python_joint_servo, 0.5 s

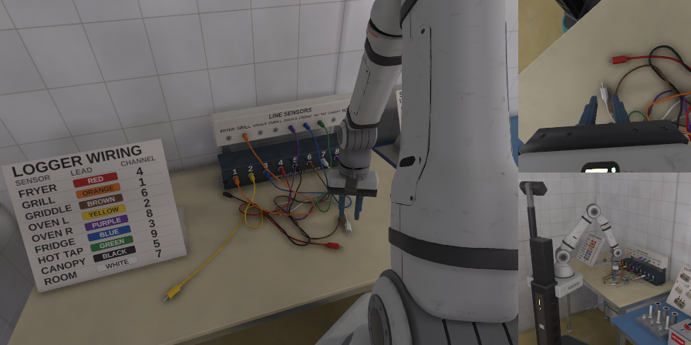R joints 45 31 126 -6 29 -166, 332 -284 57, -11 4 -99, 80 60 -6, 27. Torso joints 561. Base. Camera 70 199 568, 65 -49 -58, -63 -78 -5
arm.servo_j([0.780, 0.536, 2.207, -0.101, 0.502, -2.897])
arm.gripper.move(0.027)
torso.move(0.561)
base.move(0.000, 0.000, 0.000)

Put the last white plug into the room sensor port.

arm.servo_j([0.778, 0.609, 2.242, -0.197, 0.342, -2.894])
